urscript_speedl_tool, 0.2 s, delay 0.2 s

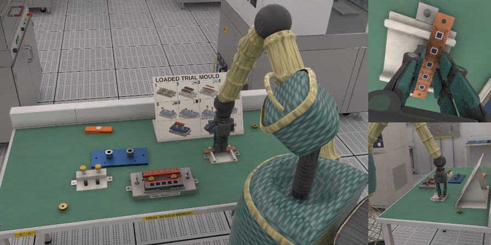R 193 1090 1430, 0 100 0, -19 0 98, 24. Base. Camera 1122, 2 56 83, 100 -3 0

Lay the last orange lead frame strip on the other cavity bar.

speedl(in_tool([0.003, -0.002, -0.065, 0.00, 0.00, 0.00]), a=5)
rq_move(212)
set_base([0.000, 0.000, 0.00])
